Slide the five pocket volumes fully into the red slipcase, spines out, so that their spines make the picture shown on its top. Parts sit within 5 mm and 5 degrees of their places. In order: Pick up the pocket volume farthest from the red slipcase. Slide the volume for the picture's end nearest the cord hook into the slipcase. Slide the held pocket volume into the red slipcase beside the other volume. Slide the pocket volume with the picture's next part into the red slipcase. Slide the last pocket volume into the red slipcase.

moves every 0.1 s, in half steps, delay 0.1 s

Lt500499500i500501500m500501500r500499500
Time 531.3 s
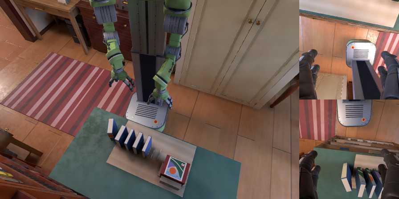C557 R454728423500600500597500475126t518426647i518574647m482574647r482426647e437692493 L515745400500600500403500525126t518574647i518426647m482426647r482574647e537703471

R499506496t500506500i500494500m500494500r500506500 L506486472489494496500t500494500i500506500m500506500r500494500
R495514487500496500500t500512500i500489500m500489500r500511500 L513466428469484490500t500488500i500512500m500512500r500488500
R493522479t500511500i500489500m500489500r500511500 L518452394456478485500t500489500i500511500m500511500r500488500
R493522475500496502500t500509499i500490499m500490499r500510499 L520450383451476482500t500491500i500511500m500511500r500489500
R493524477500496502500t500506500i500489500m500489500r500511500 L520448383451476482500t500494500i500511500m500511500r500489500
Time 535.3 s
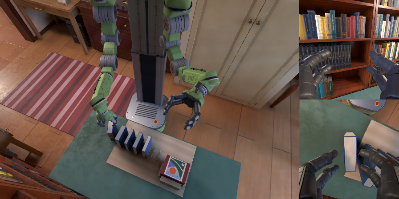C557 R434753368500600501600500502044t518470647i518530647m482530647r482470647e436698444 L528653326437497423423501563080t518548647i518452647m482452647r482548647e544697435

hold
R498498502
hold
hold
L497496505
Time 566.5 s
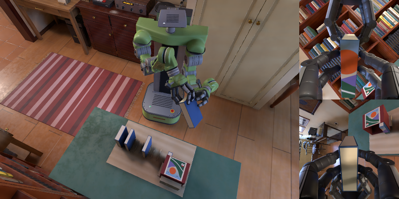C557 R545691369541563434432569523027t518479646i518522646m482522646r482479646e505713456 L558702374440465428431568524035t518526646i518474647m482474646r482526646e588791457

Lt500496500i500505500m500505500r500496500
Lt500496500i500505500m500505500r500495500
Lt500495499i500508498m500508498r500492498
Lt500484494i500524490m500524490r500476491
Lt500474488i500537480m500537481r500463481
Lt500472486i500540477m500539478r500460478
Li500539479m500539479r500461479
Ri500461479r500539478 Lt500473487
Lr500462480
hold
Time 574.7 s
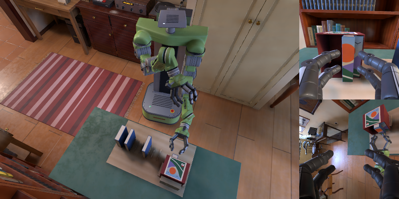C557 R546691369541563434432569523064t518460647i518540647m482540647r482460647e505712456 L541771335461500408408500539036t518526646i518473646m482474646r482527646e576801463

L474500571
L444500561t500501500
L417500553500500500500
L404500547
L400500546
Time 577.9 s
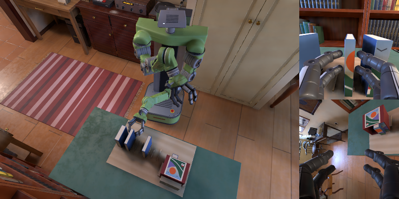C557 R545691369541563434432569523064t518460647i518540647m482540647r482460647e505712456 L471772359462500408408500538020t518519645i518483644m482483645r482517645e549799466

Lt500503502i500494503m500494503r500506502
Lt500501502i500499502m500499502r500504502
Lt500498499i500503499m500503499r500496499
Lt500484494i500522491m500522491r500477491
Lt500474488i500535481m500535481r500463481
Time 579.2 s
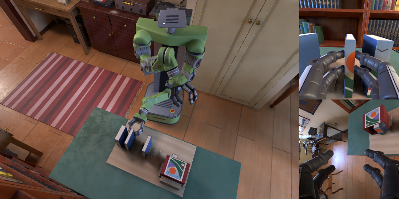C557 R545691369541563434432569523064t518460647i518540647m482540647r482460647e505712456 L471772360461500408408500539013t518516645i518486645m482486645r482515645e549799466

L510482527
L522480553502500500500
L533480577
L540486590502500500500
L543488587502500500500
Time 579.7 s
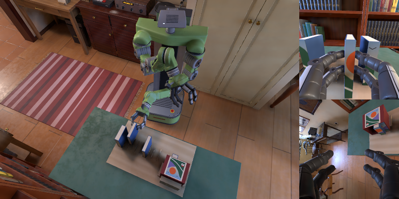C557 R545691369541563434432569523064t518460647i518540647m482540647r482460647e505712456 L477769374461502408408500539013t518516645i518486645m482486645r482515645e556802475

L549490567502498500500
L562492542502498498500
L577496508502498498500
L590496480502500500500
L599496464502500500500
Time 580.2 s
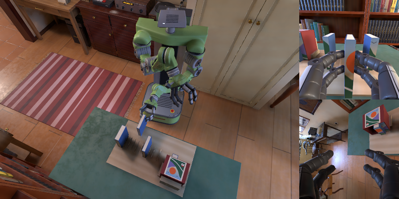C557 R545691369541563434432569523064t518460647i518540647m482540647r482460647e505712456 L495768382461505408408500539013t518516645i518486645m482486645r482515645e568804484

L602496459502498500500
L599496456
L596498451500498500500
L592498445
L592500441
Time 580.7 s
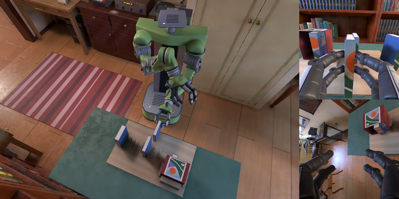C557 R546691369541563434432569523064t518460647i518540647m482540647r482460647e505712456 L520768369462507408408500538013t518516645i518486645m482486645r482515645e575804485

L589498440
L587498440
L587498438
L587498438
L589498438
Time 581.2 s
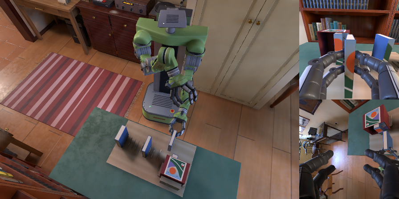C557 R546691369541563434432569523064t518460647i518540647m482540647r482460647e505712456 L544768353462507408408500538013t518516645i518486645m482486645r482515645e578802477

L582500443
L552498466
L518496490
hold
hold
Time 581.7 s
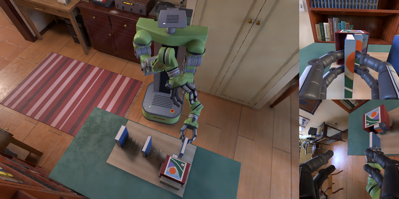C557 R546691369541563434432569523064t518460647i518540647m482540647r482460647e505712456 L555768345462507408408500538013t518516645i518486645m482486645r482515645e580801470

hold
L498498502500500500500
L495500497
L489502486502500500500
L485504477
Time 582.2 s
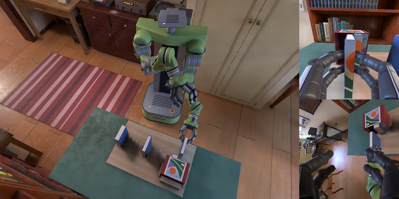C557 R546691369541563434432569523064t518460647i518540647m482540647r482460647e505712456 L554769343462508408408499538013t518516645i518486645m482486645r482515645e580801469

L484502475
L484500475
L487496476
L487494478
L489494480
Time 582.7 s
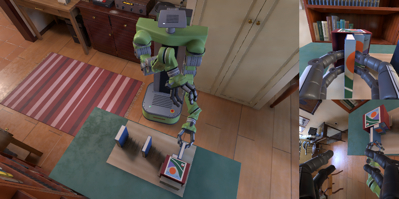C557 R546691369541563434432569523064t518460647i518540647m482540647r482460647e505712456 L551770336462508408408499538013t518516645i518486645m482486645r482515645e579799463

L489496480498500500500
L487500478494500501500
L482506475493500504500
L480508472491500504500
L478506466491500504500
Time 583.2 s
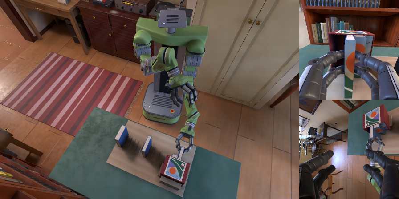C557 R546691369541563434432569523064t518460647i518540647m482540647r482460647e505712456 L547771329462503408408499538013t518515645i518486645m482486645r482515645e577798458

L477504458
L475502450496502501500
L474500448496502501500
L479500462
L488498482
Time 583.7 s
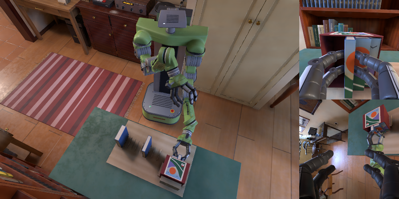C557 R546691369541563434432569523064t518460647i518540647m482540647r482460647e505712456 L542772317461499408408500539013t518515645i518486645m482486645r482515645e575795448

L496498499
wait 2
Lt500487494i500520491m500520491r500480491
Lt500501500i500501500m500501500r500499500
Li500499500m500499500r500501500
Lt500501500i500499500m500499500r500501500
Lt500501500i500499500m500499500r500501500
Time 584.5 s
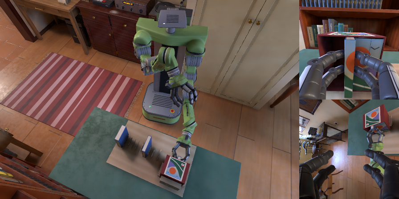C557 R546691369541563434432569523064t518460647i518540647m482540647r482460647e505712456 L542772316461499408408500539018t518517645i518483646m482483646r482517646e575795447

Lt500502500i500499500m500499500r500502500
Lt500509501i500490500m500490500r500511501
Lt500509501i500487500m500487500r500513501
Lt500507501i500490501m500490501r500514501
Li500496501m500496501r500511501
Lt500502500r500509500
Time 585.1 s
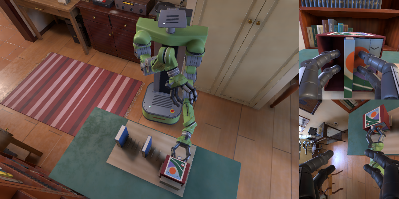C557 R546691369541563434432569523064t518460647i518540647m482540647r482460647e505712456 L542772316461499408408500539039t518527646i518472646m482471646r482528646e575795447

Lr500506501
L507498521
L523498557r500502501
L530500581r500496500
L528496590500500500500r500494500
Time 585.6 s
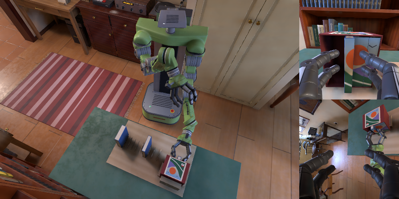C557 R546691369541563434432569523064t518460647i518540647m482540647r482460647e505712456 L545772323461500408408500539041t518528646i518472647m482471647r482535647e577799456

L512496585
L490498576
L459500564500500500500
L430500556r500499500
L413498550
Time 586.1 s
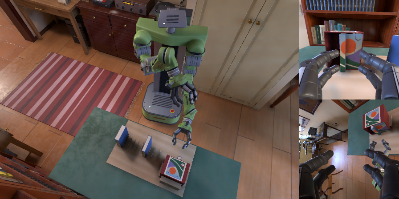C557 R546691369541563434432569523064t518460647i518540647m482540647r482460647e505712456 L542772342462500408408500538041t518528646i518472647m482471647r482529647e576803471

L402498548
L399498544
L399500544
L399500544
L399500544
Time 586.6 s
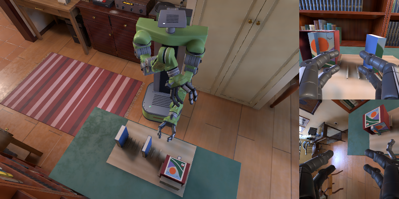C557 R546691369541563434432569523064t518460647i518540647m482540647r482460647e505712456 L517772354462500408408500538041t518528646i518472647m482471647r482528647e571802476

L399500544
L399500544
L399498544
L399498544
L399500544
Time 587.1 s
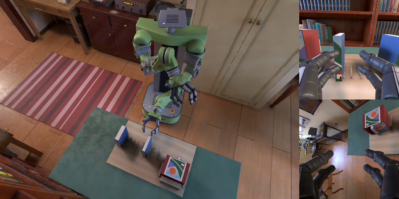C557 R546691369541563434432569523064t518460647i518540647m482540647r482460647e505712456 L491772364462500408408500538041t518528646i518472647m482471647r482528647e561803475

L401500544
L401500544
L401500544
L422500537
L460500521
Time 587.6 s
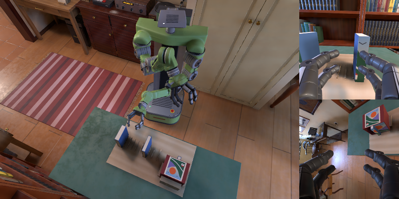C557 R545691369541563434432569523064t518460647i518540647m482540647r482460647e505712456 L465773375462500408408500538041t518528646i518472647m482471647r482528647e548801473

hold
hold
hold
hold
L493496487
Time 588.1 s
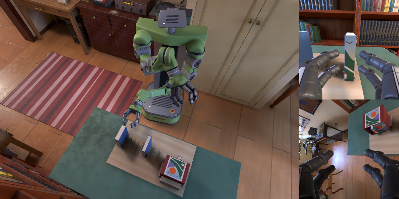C557 R545691369541563434432569523064t518460647i518540647m482540647r482460647e505712456 L462773376461500408408500539041t518528646i518472647m482471647r482528647e547800473

L486494472
L482496465
L483498467
L485496467
L487498468
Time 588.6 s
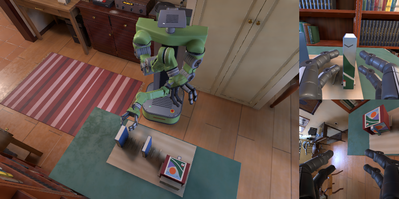C557 R545691369541563434432569523064t518460647i518540647m482540647r482460647e505712456 L458772369461500408408500539041t518528646i518472647m482471647r482528647e542797468

L492498481
hold
hold
hold
hold
Lt500498500i500503500m500504500r500497500
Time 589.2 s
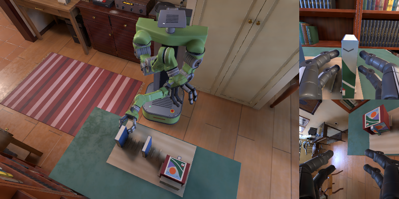C557 R545691369541563434432569523064t518460647i518540647m482540647r482460647e505712456 L457772365461500408408500539041t518528646i518472647m482471647r482528647e541796466

Lt500496500i500506500m500506500r500495500
Lt500496500r500495500
Lt500496501i500506500m500506500r500495500
Lt500496501i500506500m500506500r500495500
Lt500495500i500506500m500506500r500495500
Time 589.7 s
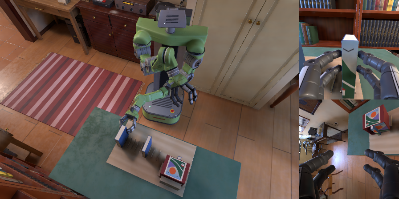C557 R545691369541563434432569523064t518460647i518540647m482540647r482460647e505712456 L457772365461500408408500539028t518523647i518479647m482479647r482523647e541796466

Lt500498499i500502499m500502499r500499499
L500498500t500488495i500517493m500517493r500483493
Lt500477490i500531484m500532484r500468485
Lt500470485i500541476m500541476r500459477
Li500540477r500460478
Lt500472486
L501498506
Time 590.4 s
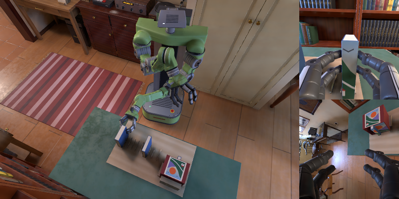C557 R545691369541563434432569523064t518460647i518540647m482540647r482460647e505712456 L457772365461500408408500539023t518520646i518481646m482481646r482520646e541796466

L505490513
L512482526
L522478553502500500500
L531480575
L539484588502500500500
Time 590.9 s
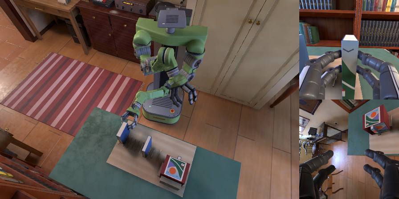C557 R545691369541563434432569523064t518460647i518540647m482540647r482460647e505712456 L461769375461502408408500539023t518520646i518481646m482481646r482520646e545798472

L543486585502500500500
L549488567502498500500
L560492542
L576494510500498500500
L591494484502498498500
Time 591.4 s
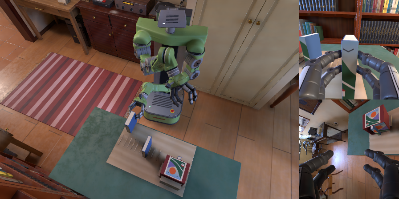C557 R545691369541563434432569523064t518460647i518540647m482540647r482460647e505712456 L475768389461504408408500539023t518520646i518481646m482481646r482520646e557803481

L597494467
L600496462500500500500
L600498460
L600496460500498500500
L597496458
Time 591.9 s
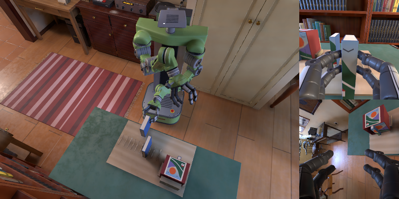C557 R546691369541563434432569523064t518460647i518540647m482540647r482460647e505712456 L501768379461506408408500539023t518520646i518481646m482481646r482520646e570805484

L597496456500498500500
L596498453
L593498449500498500500
L591498446
L588498442
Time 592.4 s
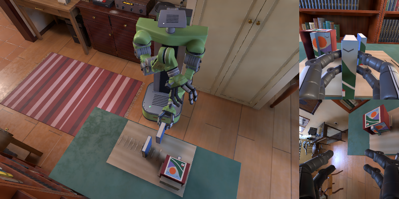C557 R546691369541563434432569523064t518460647i518540647m482540647r482460647e505712456 L526768366462507408408500538023t518520646i518481646m482481646r482520646e576804484

L587498440
L587498440
L588498442
L588498442
L587498440
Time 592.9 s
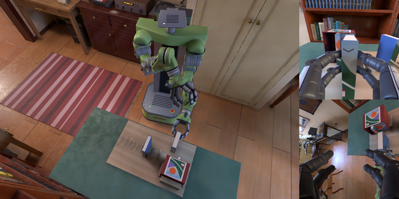C557 R546691369541563434432569523064t518460647i518540647m482540647r482460647e505712456 L549768350462507408408500538023t518520646i518481646m482481646r482520646e579802474

L582496445
L552496466
L518496490
hold
L497496505
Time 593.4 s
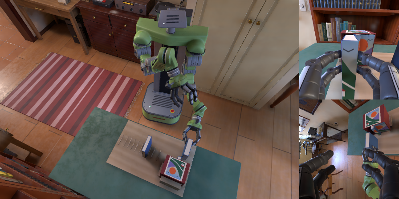C557 R546691369541563434432569523064t518460647i518540647m482540647r482460647e505712456 L560768342462507408407500538023t518520646i518481646m482481646r482520646e582801468

L497496503
L492500492
L486502481
L482502475
L484498475
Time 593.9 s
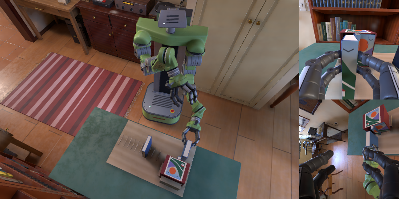C557 R546691369541563434432569523064t518460647i518540647m482540647r482460647e505712456 L558769338462507408407500538023t518520646i518481646m482481646r482520646e581800465

L485496479
L488494480
L489494480
L489494480
L488498480496500501500
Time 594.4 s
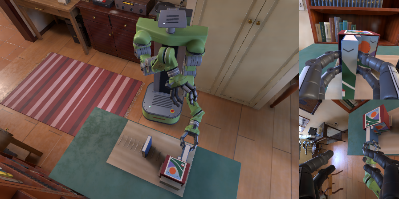C557 R546691369541563434432569523064t518460647i518540647m482540647r482460647e505712456 L555769332462507408407500538023t518520646i518481646m482481646r482520646e580798459

L485502479494500501500
L482504475491500504500
L479506470489500505500
L477504462491500504500
L476502454
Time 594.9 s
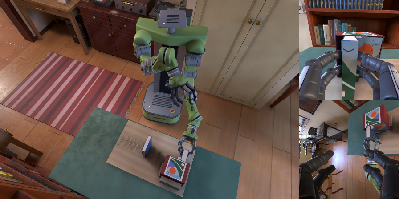C557 R546691369541563434432569523064t518460647i518540647m482540647r482460647e505712456 L551771323462500407407500538023t518520646i518481646m482481646r482520646e578798454

L475498452496502501500
L476498454496502501500
L484498473
hold
hold
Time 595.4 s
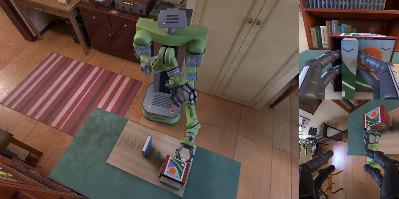C557 R546691369541563434432569523064t518460647i518540647m482540647r482460647e505712456 L547771314462499408408500538023t518520646i518481646m482481646r482520646e577795446

hold
Lt500479491i500532485m500532485r500469486
Lt500493498i500512497m500512497r500489497
Lt500501500i500499500m500500501r500500501
Lt500501500m500499500r500501500
Lt500502499i500499499m500499499r500501499
Li500499499m500499499r500502499
Lt500502500r500502500
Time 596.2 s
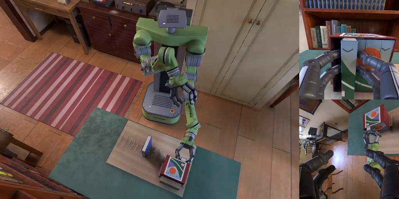C557 R546691369541563434432569523064t518460647i518540647m482540647r482460647e505712456 L547771314462498408408500538029t518523645i518477646m482477647r482522646e577795446

Lt500501500
L500498508
L512498536502500500500
L527498568
L531500585m500501499
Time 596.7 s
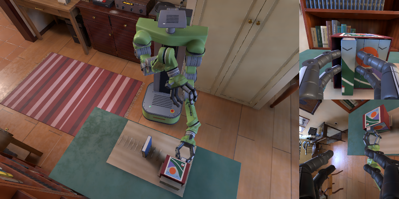C557 R546691369541563434432569523064t518460647i518540647m482540647r482460647e505712456 L550771321462499408408499538031t518524646i518476646m482476646r482523646e578797451

L525498587502500498500t500500501i500499500m500499500r500501500
L504500577t500501500m500498500
L484500569t500501501i500498501
L455502559r500501500
L433502551
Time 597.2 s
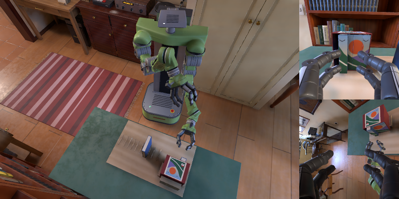C557 R546691369541563434432569523064t518460647i518540647m482540647r482460647e505712456 L549771339462500408408500538034t518525646i518475647m482475646r482524646e578803468

L416502547t500501500
L407500545
L405502543
L405500541
L405502541
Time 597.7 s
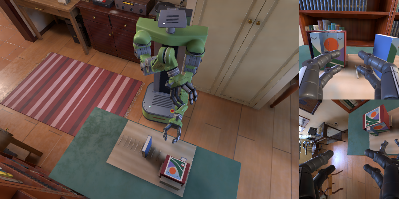C557 R546691369541563434432569523064t518460647i518540647m482540647r482460647e505712456 L526772350462500408408500538035t518526646i518474647m482475646r482525646e573803475

L405500541
L405502541
L410502540
L442500527
hold
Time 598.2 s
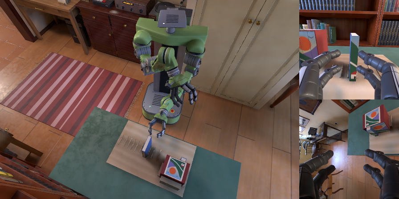C557 R545691369541563434432569523064t518460647i518540647m482540647r482460647e505712456 L504773359462500408408500538035t518526646i518475647m482475646r482525646e568803476

hold
hold
L493498487
L486496472
L482496465
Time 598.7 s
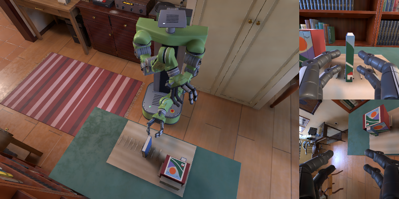C557 R546691369541563434432569523064t518460647i518540647m482540647r482460647e505712456 L502772356462500408408500538035t518526646i518475647m482475646r482525646e566802473

L482496465
L482496465
L485496468
L492498481
hold
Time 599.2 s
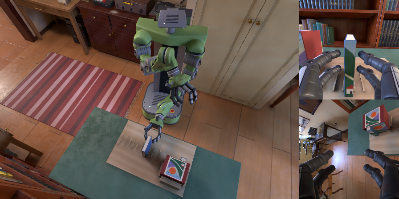C557 R545691369541563434432569523064t518460647i518540647m482540647r482460647e505712456 L499772348462500408408500538035t518526646i518475647m482475646r482525646e562800466

L498498502
hold
Lt500497500i500503499m500502500r500498500
Lt500495500i500506499m500504500r500496500
Li500505500
Lt500495500i500504500m500504500r500496500
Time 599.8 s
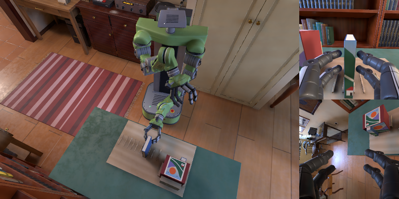C557 R546691369541563434432569523064t518460647i518540647m482540647r482460647e505712456 L499772348462500408408500538026t518521646i518479646m482478646r482522646e562800466

Lt500495500i500504500m500504500r500496500
Lt500495500i500505500m500504500r500496500
Lt500495500m500504500r500496500
Lt501500500i500499500m500504500r500496500
Lt500495498i500507497m500506498r500494498
Lt500484493i500524490m500521491r500479491
L501496504t500474487i500536480m500534481r500466481
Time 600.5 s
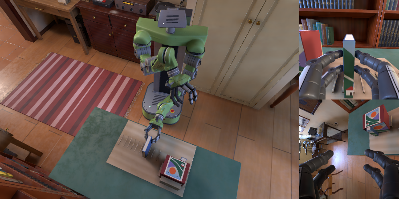C557 R546691369541563434432569523064t518460647i518540647m482540647r482460647e505712456 L498772348461500408408500539017t518516646i518483646m482483646r482517646e562800466

L505488511t500471484i500539476m500538477r500462477
L509476525i500538477r500463478
L518460545502500500500m500537478
L526446562502500500500t500473485
L534444564502500500500
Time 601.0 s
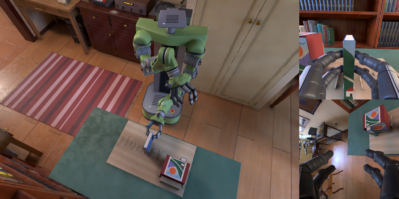C557 R546691369541563434432569523064t518460647i518540647m482540647r482460647e505712456 L502766356461502408408500539015t518515646i518484646m482484645r482515645e565799471

L544452552502500500500
L558470524504498499500
L573486498
L587502477
L597510465500500498500
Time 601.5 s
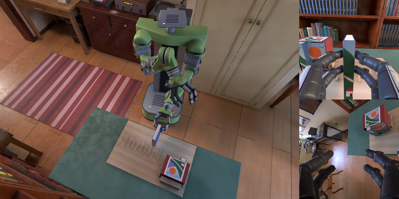C557 R546691369541563434432569523064t518460647i518540647m482540647r482460647e505712456 L518760360462504408408500538015t518515646i518484646m482484645r482515645e571799476

L598514460
L598514460500498500500
L598514460
L598514460500498500500
L595514459
